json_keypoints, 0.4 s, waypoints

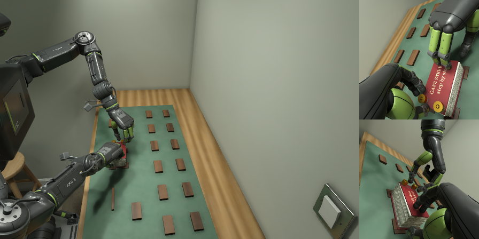R 412 -64 883, 23 40 -89, 43 77 46, 34, tips 15 22 124, 24 71 125, 6 71 125, -10 40 66, -21 39 59. L 447 43 900, -1 0 -100, -74 67 1, 21, tips 16 -29 124, 23 -65 126, 6 -65 125, -10 -40 66, -21 -39 60. Base. Camera 482 -882 1587, 19 82 -53, 98 -19 6
{"right": {"points": [384.7, -111.9, 989.4, 400.5, -84.3, 870.6, 423.8, -42.9, 895.4], "thumb": [14.7, 22.5, 124.1], "index": [24.0, 71.1, 125.3], "middle": [6.4, 71.0, 125.5], "ring": [-9.8, 40.4, 66.0], "little": [-21.4, 39.3, 59.3]}, "left": {"points": [448.1, 42.0, 1020.3, 431.9, 56.2, 900.5, 462.4, 28.8, 900.2], "thumb": [15.7, -28.9, 124.0], "index": [23.4, -64.9, 125.7], "middle": [6.1, -64.8, 124.8], "ring": [-9.8, -40.2, 66.1], "little": [-21.0, -39.3, 59.7]}, "base": [0.0, 0.0, 0.000]}

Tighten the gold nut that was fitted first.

{"right": {"points": [385.9, -111.1, 985.5, 400.7, -84.4, 866.5, 423.9, -43.7, 890.1], "thumb": [14.9, 22.3, 124.1], "middle": [6.3, 69.2, 125.2], "ring": [-9.8, 40.4, 66.1], "little": [-21.4, 39.5, 59.3]}, "left": {"points": [450.8, 42.8, 1021.3, 429.2, 42.9, 901.4, 470.4, 43.8, 901.1], "thumb": [16.0, -29.0, 124.0], "index": [23.4, -64.8, 125.7], "middle": [6.2, -64.0, 124.7], "ring": [-9.8, -40.3, 65.4], "little": [-21.6, -39.3, 59.2]}, "base": [0.0, -0.1, 0.000]}
